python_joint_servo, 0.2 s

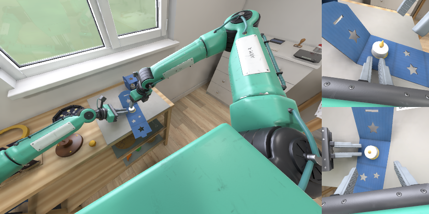R joints 112 39 -126 117 -101 44 -114, 561 -126 97, 30 27 -91, 29 -94 -19, 78. L joints 65 33 -87 95 102 -28 141, 598 -45 25, 13 -84 -52, -99 -16 1, 14. Torso joints 542. Base. Camera 122 -38 569, 56 -32 -77, -49 -87 0
right.servo_j([1.951, 0.689, -2.190, 2.051, -1.757, 0.765, -1.987])
right.gripper.move(0.078)
left.servo_j([1.135, 0.567, -1.511, 1.651, 1.774, -0.496, 2.454])
left.gripper.move(0.014)
torso.move(0.542)
base.move(0.000, 0.000, 0.000)

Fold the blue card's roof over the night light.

right.servo_j([1.909, 0.860, -2.137, 2.052, -1.363, 0.740, -2.519])
right.gripper.move(0.066)
left.servo_j([1.136, 0.562, -1.518, 1.644, 1.769, -0.500, 2.460])
